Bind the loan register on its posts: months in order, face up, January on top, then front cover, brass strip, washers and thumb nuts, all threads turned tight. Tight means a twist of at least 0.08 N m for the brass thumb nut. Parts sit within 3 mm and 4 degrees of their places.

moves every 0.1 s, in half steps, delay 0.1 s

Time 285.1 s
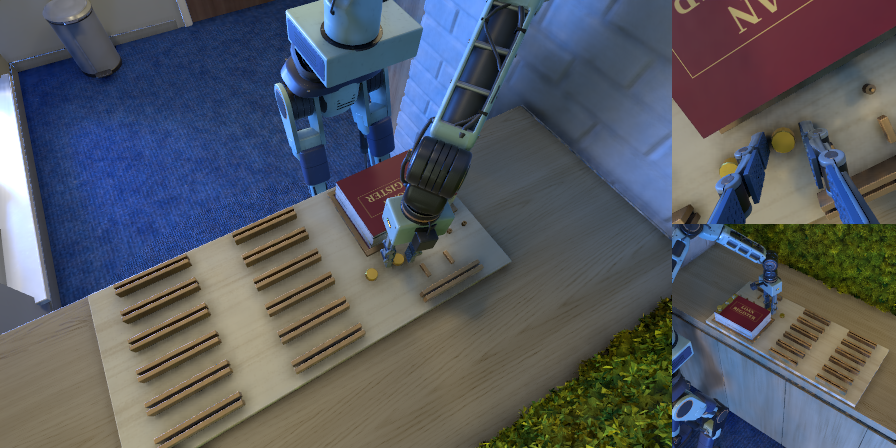C560 R540660323501600499597500524036e567547394

hold
hold
hold
hold
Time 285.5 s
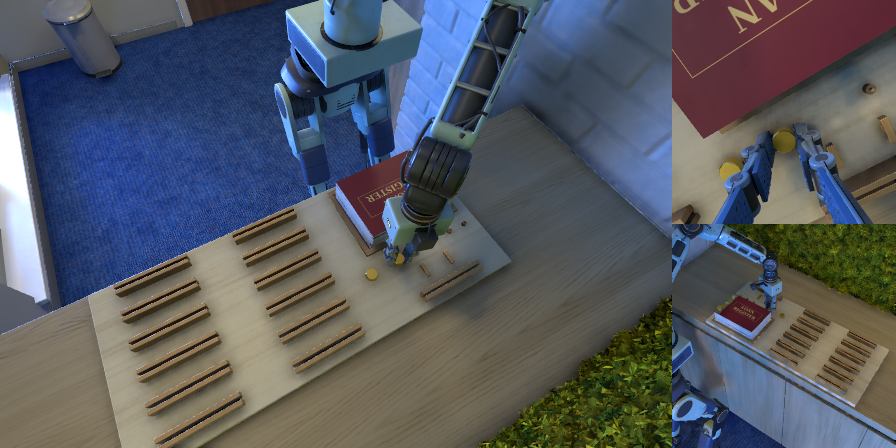C560 R540660323501600499597500524024e567547394

R500496500
R501482502500498500500
R502464504500492500500
R507446510500482500500
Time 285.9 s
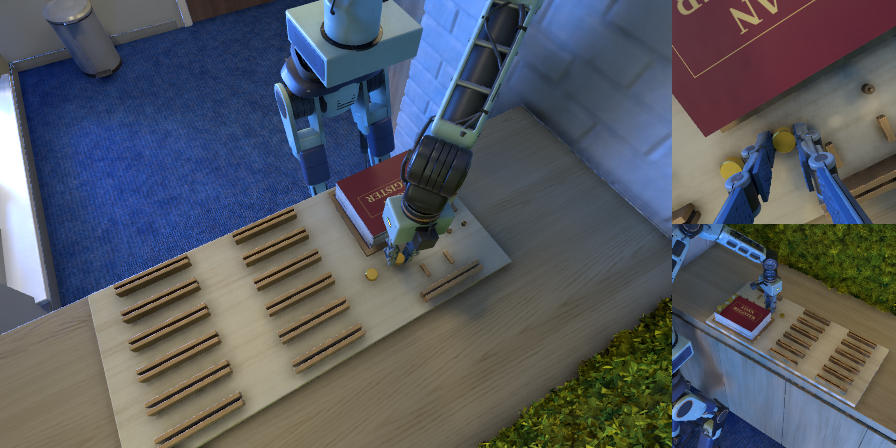C560 R540658323501600499597500525023e567546395

R509436516501472502500e501462532
R510430519501468502500e498460536
R514432522502466499500e492456538
R520446531502466499500
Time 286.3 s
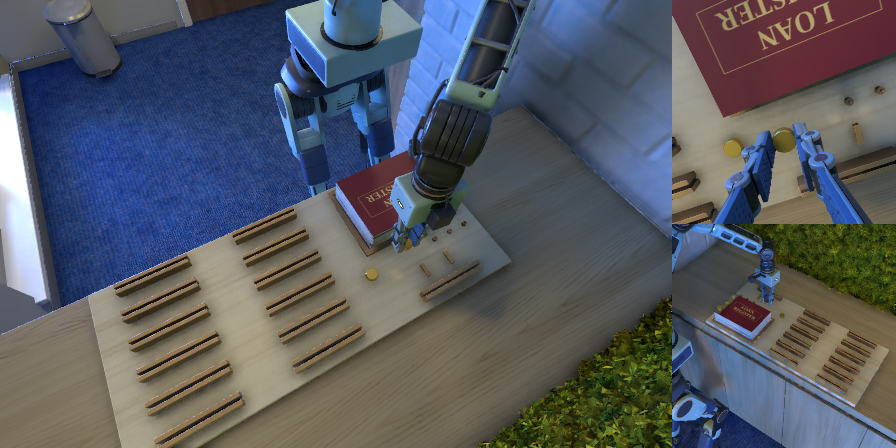C560 R541647325500600498592501540023e566537402

R527462543500466500500
R535480557501466502500
R541492565501466502500
R543500569503466501500
